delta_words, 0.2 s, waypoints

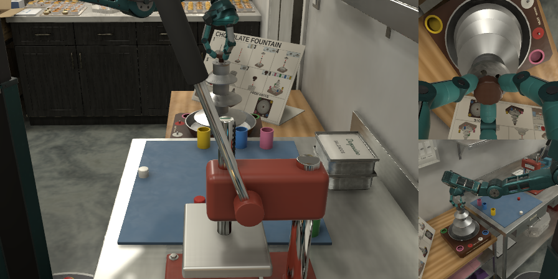R 38 375 1406, 0 100 0, -52 0 85, 25, tips 0 -21 152, 18 11 151, -17 10 152. Base. Camera 1458, 0 43 90, 100 0 0

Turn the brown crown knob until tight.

R left 1 up 1 cw 13 close 15t500516493i483490491m517490490
